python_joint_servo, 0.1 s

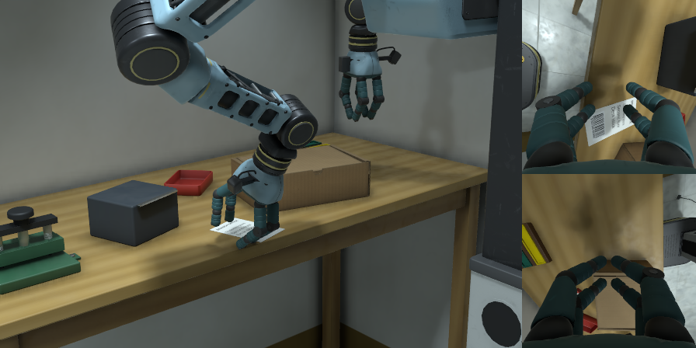R joints 50 41 -58 79 59 -86 -138, 533 -269 950, 3 -1 -100, -98 21 -3, 5, tips 19 -10 131, 19 11 131, -19 10 131, -19 -11 131. L joints 53 34 -109 103 19 -77 -68, 393 154 829, 42 22 -88, 85 25 47, 44, tips 18 30 131, 19 -30 131, -19 -28 131, -19 29 131. Torso joints 841. Base. Camera -599 816 1274, 78 -56 -28, -59 -81 -2
right.servo_j([0.869, 0.712, -1.004, 1.379, 1.033, -1.509, -2.401])
right.gripper.move(0.005)
right.move_thumb(0.019, -0.010, 0.131)
right.move_index(0.019, 0.011, 0.131)
right.move_middle(-0.019, 0.010, 0.131)
right.move_ring(-0.019, -0.011, 0.131)
left.servo_j([0.920, 0.593, -1.896, 1.803, 0.340, -1.346, -1.183])
left.gripper.move(0.044)
left.move_thumb(0.018, 0.030, 0.131)
left.move_index(0.019, -0.030, 0.131)
left.move_middle(-0.019, -0.028, 0.131)
left.move_ring(-0.019, 0.029, 0.131)
torso.move(0.841)
base.move(0.000, 0.000, 0.000)

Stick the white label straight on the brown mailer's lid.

right.servo_j([0.870, 0.711, -1.004, 1.376, 1.034, -1.509, -2.403])
right.move_thumb(0.019, -0.011, 0.132)
left.servo_j([0.917, 0.571, -1.891, 1.782, 0.345, -1.349, -1.185])
left.move_middle(-0.019, -0.032, 0.132)
left.move_ring(-0.019, 0.030, 0.131)
